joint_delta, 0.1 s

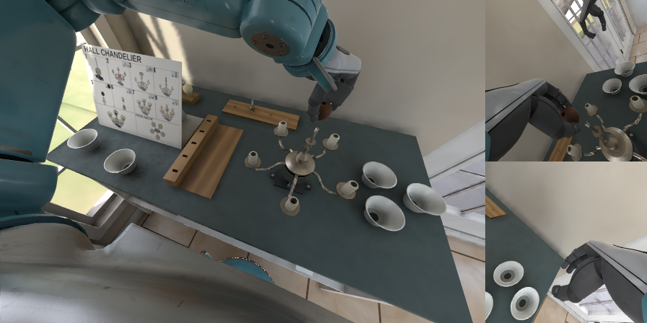R joints 105 73 -67 102 79 -83 28, 538 -400 307, 0 0 -100, 100 0 0, 38, tips 15 20 124, 21 73 125, 4 73 125. L joints 127 24 -96 117 67 -60 70, 484 -35 296, 17 -12 -98, -79 57 -21, 30, tips 16 -21 124, 22 -66 125, 3 -67 126. Torso joints 225. Base. Head 20 56. Camera 170 25 507, 53 20 -83, 35 -94 0

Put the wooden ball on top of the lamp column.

R501499500499500499500501t500500500i500499500m500500500 L499495499523489498523486t501483497i499508498m501507498 B500500500
